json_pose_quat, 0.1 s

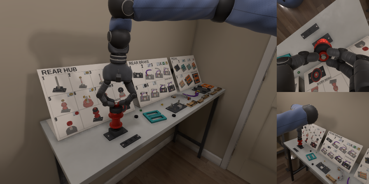R 819 -288 146, 3 0 -100, 87 48 3, 17, tips 0 -20 158, 15 18 160, -15 19 160. Base. Camera 548 161 421, 34 -86 -38, -92 -39 7
{"arm": {"position": [0.819, -0.288, 0.146], "rotation": [0.014, 0.508, 0.861, 0.007], "gripper": 0.017, "thumb": [0.000, -0.020, 0.158], "index": [0.015, 0.018, 0.160], "middle": [-0.015, 0.019, 0.160]}, "base": [0.000, 0.000, 0.000]}

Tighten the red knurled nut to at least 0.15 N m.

{"arm": {"position": [0.819, -0.288, 0.144], "rotation": [0.015, 0.669, 0.743, 0.004], "gripper": 0.002, "thumb": [0.000, -0.013, 0.155], "index": [0.015, 0.012, 0.157], "middle": [-0.015, 0.010, 0.156]}}
